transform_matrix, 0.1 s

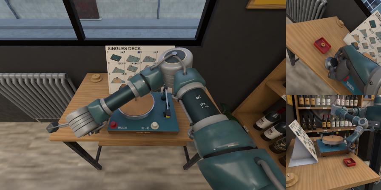R 455 112 856, 0 -1 -100, 100 -3 0, 15, tips 17 25 107, 17 67 108, 7 45 63, -10 43 56, -22 42 51. Base. Camera 132 -21 1344, 68 -18 -71, -26 -97 0
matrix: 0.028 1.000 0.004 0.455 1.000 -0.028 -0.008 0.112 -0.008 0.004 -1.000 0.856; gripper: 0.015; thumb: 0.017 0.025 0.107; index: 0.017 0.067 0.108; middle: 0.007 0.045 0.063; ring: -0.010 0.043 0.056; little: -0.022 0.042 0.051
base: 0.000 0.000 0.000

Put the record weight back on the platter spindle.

matrix: -0.042 0.999 -0.005 0.464 0.999 0.042 -0.005 0.080 -0.005 -0.005 -1.000 0.890; gripper: 0.000; thumb: 0.017 0.031 0.105; index: 0.018 0.059 0.105; ring: -0.011 0.043 0.055; little: -0.022 0.042 0.050
